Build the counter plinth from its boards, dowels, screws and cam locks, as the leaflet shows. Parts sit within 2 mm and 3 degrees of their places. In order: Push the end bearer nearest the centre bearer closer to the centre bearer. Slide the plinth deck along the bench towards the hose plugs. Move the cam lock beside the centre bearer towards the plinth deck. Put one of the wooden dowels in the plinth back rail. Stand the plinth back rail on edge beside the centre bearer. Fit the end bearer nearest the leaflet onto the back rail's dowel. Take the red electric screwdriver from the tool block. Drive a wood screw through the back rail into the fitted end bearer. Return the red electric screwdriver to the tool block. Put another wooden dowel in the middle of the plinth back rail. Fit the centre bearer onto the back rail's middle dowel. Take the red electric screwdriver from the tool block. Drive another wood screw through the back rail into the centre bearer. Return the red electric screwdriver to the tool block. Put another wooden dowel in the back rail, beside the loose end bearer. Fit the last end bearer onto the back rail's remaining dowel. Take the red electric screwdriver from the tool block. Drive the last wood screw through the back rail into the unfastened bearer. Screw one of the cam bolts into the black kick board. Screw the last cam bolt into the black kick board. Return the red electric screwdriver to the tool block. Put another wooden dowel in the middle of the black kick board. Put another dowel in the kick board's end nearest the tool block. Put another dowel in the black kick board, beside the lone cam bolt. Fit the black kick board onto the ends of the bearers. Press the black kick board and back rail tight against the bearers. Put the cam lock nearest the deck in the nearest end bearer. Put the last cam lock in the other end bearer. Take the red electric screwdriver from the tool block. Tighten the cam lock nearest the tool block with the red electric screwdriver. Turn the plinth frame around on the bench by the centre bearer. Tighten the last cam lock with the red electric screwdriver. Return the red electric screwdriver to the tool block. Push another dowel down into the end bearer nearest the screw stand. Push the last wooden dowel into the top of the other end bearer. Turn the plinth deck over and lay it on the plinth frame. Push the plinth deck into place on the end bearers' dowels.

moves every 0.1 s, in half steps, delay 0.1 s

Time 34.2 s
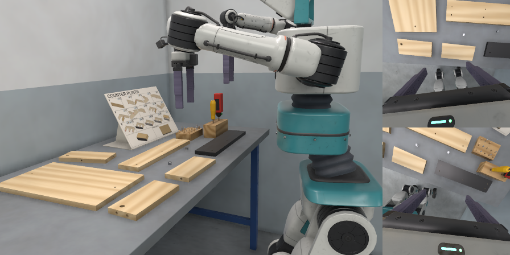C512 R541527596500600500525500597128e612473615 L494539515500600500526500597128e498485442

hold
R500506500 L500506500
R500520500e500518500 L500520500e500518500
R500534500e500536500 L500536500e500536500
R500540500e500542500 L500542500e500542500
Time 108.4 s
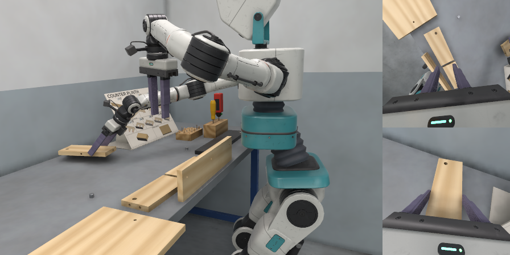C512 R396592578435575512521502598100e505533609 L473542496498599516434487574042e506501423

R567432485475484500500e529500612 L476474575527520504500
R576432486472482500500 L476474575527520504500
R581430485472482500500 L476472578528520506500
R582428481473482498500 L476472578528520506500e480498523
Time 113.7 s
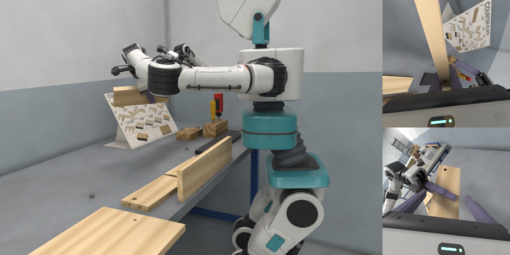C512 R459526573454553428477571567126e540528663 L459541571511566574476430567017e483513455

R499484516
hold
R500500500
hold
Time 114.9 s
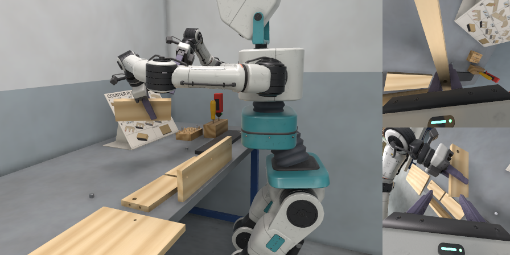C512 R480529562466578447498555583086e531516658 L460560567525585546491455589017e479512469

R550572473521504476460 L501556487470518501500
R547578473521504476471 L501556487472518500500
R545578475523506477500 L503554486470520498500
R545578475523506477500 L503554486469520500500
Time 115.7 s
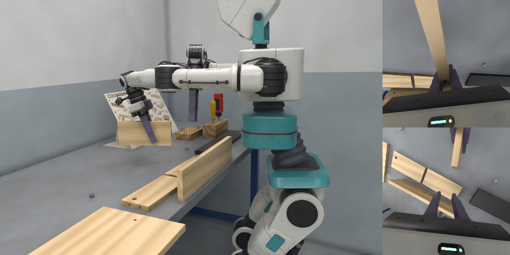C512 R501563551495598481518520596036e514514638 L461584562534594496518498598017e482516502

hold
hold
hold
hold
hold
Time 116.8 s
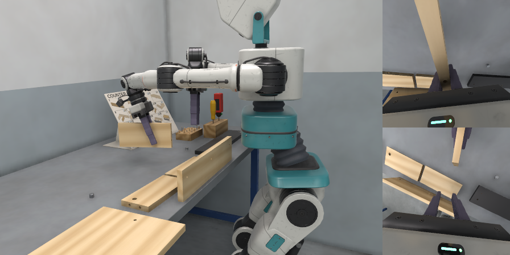C512 R502564551497598483519518597036e512514635 L461585562533594493519500598017e483516505

B500500464
R500500503 L500498503 B500500449
L501498504499502501500 B500500442
R501500501 B500500442
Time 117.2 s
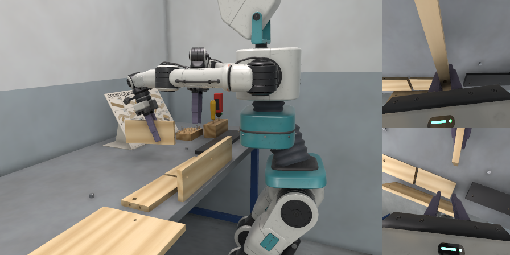C512 R504564560495598483531518594036e522514642 L465585576532594489531500595017e481516515

B500500449
B500500463
B500500482
L497498497 B494500496
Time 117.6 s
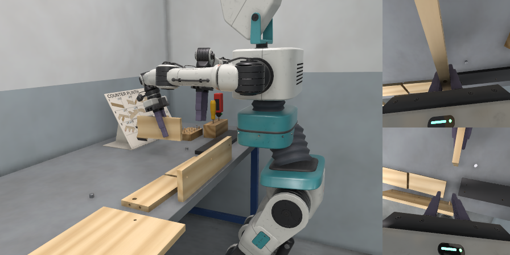C512 R509564571492598484543518588036e540514650 L472585592530594484545501589017e479516532

R500500497 B482500502
B467500501
B454500500
R501498499 B447500500
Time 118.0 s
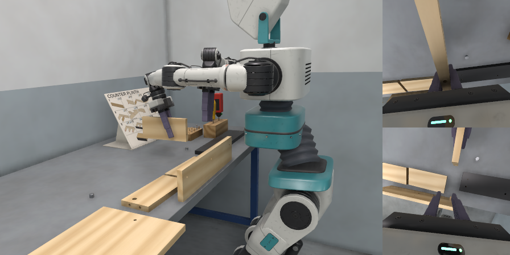C512 R517564566493598484543518588036e546514646 L480585587530594484544501590017e485516528

B445500500
B449500499
B458500499
B471500500
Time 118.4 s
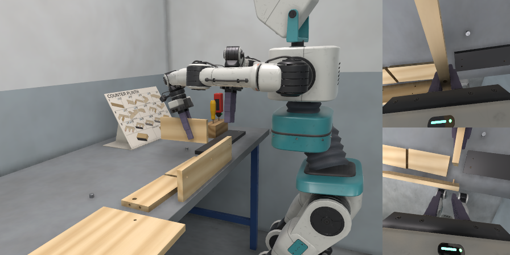C512 R539564555492598484543518588036e567514636 L502585576530594485544501590017e506516518

B487500500
hold
hold
R500542500 L500530500 B499500500
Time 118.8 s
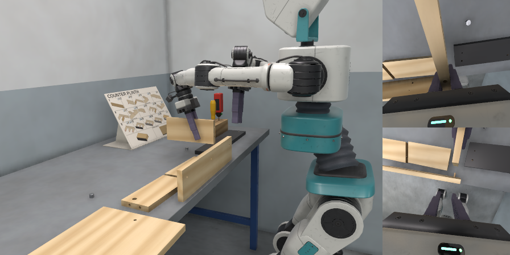C512 R543564553492598484543518588036e575514632 L506585574530594485544501590017e514516514

R501582499 L503556500
R501598499 L501568501
R500598500 L497562503
R500598500 L500538500
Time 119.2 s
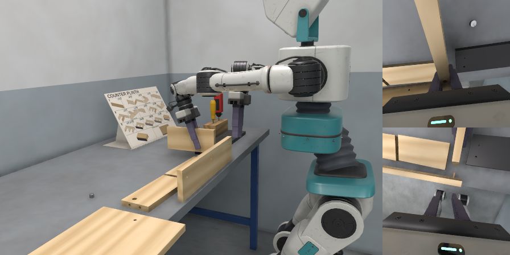C512 R543584553493598484543518588036e576525633 L507599574530594484545501590017e515523516

R501590501 L500510500
R501554501
R500516500
hold
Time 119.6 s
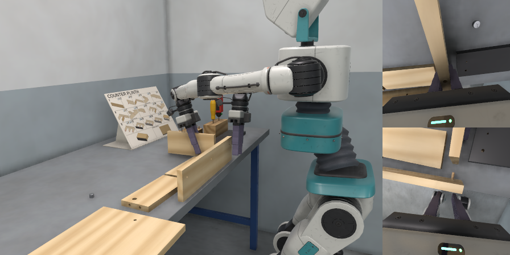C512 R544597553492598484543518588036e578532633 L507600574530594484544501590017e515524516

hold
hold
R491514506 L510506496
R482526510 L518512490
R480528511 L520512489
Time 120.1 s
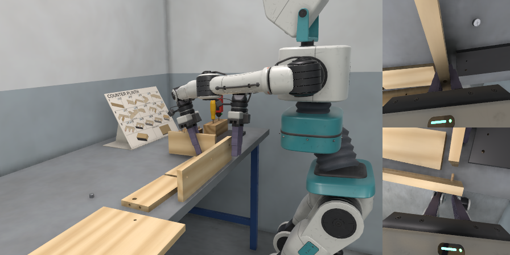C512 R542599554492598484543518588036e578533633 L509601573530594484545501590017e515524515

R482524510 L517506492
R486514508 L511504494
R489504506 L509504494
R492500503
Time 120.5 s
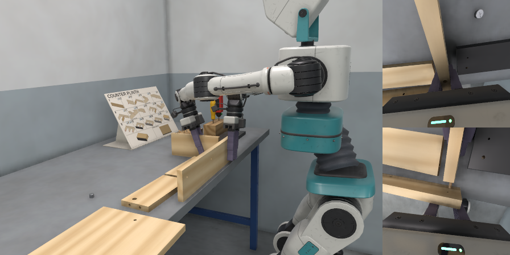C512 R539603556493598484543518588036e579535633 L512602572530594485544500590018e512525512

R496500501
hold
hold
L506504497
L510504496
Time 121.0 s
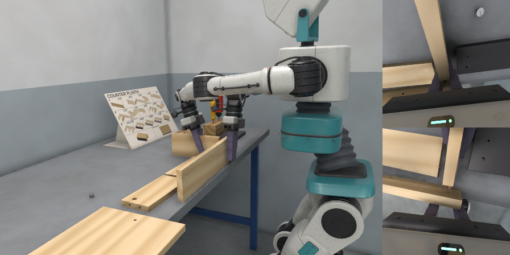C512 R538603556492598484543518588036e579535633 L512602572530594485544500590017e512525510

L511504494
L511504494
R496498501 L513504493
R493498504 L516506493
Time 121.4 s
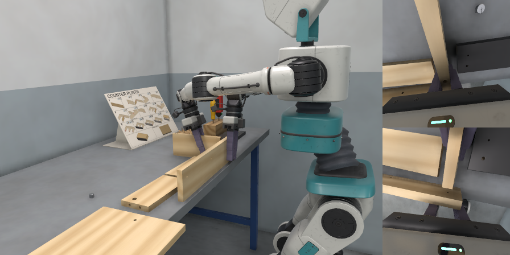C512 R538603556492598484543518588036e579535633 L514602571530594485544500590017e511525509

R489500506 L517506492
R487500507 L520506492
R486500508 L523506489
R484498510 L526506489
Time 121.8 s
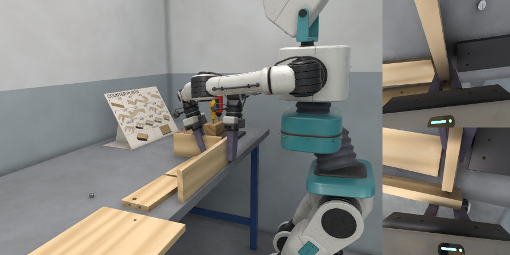C512 R538603555493598484543518588036e579535633 L514602570530594485544500590017e510524508

R483498511 L526506489
R479498513 L527506490
R477498514 L528506489499504501500
R476498515 L531508489
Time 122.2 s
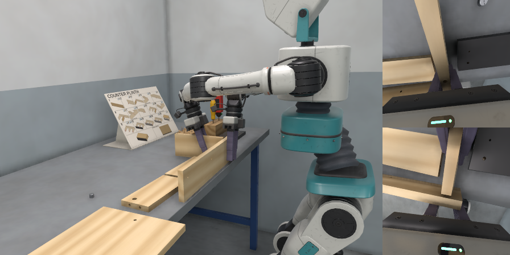C512 R538603555492598484543518589036e579535633 L516602569530594485543500590017e509524506

R474498517 L535508487
R472498517 L537508486
R469498520 L538508485
R469498520 L537508486
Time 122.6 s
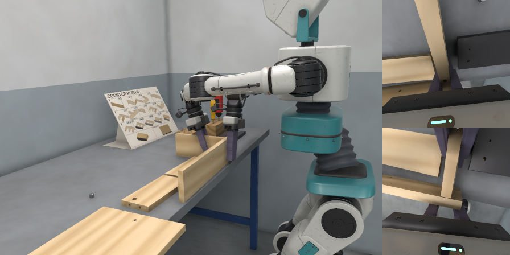C512 R538603555492598484542518589036e578535633 L517602568529594485543500590018e509524505

R469498520 L535508487499504499500
hold
hold
hold
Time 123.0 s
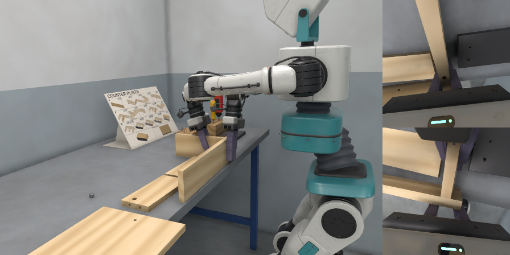C512 R538603555492598484542518589036e578535633 L518602568529595486543500590018e508524504

R474498517 L525506492
R479498513 L521506493
R484498510 L516504496
R487498507 L511504497
R493498504 L507502499
R496498501 L503502500497504497526
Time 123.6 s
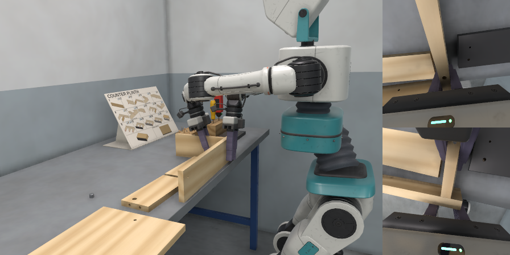C512 R538603555492598484542518589036e578535633 L518602568528595486543500590017e508524504

R497498500 L501502499
hold
hold
hold
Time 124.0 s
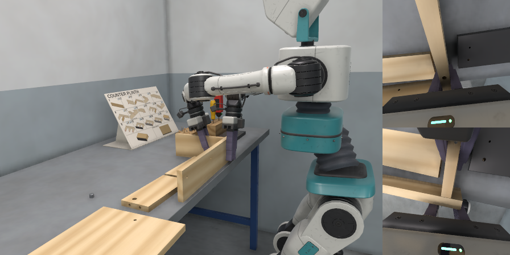C512 R538603555492598484543518589036e578535632 L518602568528595486544501590017e508524504

R499500501
hold
L500500500
R500500500 L500496500
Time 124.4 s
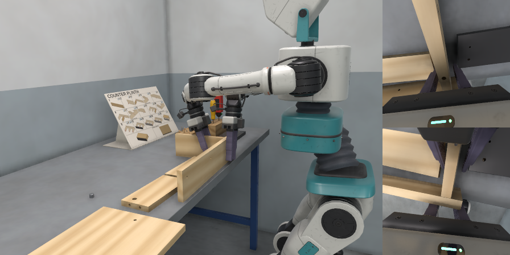C512 R538603555492598484543518589036e578535632 L518602568529594485545501589043e509524505

R507500496 L500478500
R516500493 L499458501
R521500490 L499448499
R518500490 L500452500
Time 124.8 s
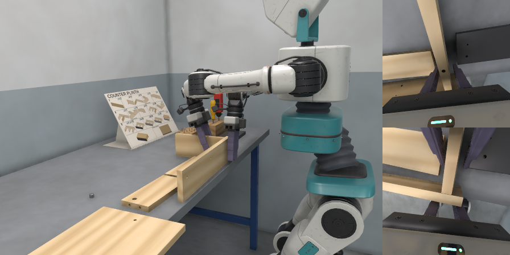C512 R540603554492598484543518588036e578535632 L518596568529594484545501589043e508522505

R511500494 L500472500
L500490500500500500500
hold
hold
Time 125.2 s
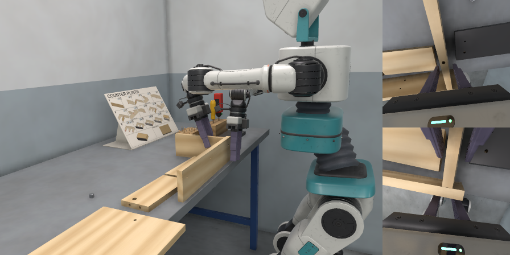C512 R542603553492598484543518588036e578535632 L518591568529594485545501589043e508518504

hold
hold
L500502500
L500504500
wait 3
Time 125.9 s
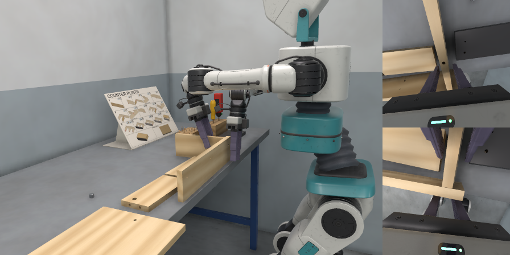C512 R542603553492598484543518588036e578535632 L518591568529594484545501589043e508519504

R500466500 L500466500
R500430500 L500432500
R500416500 L500418500
R500416500 L499426499e501458499
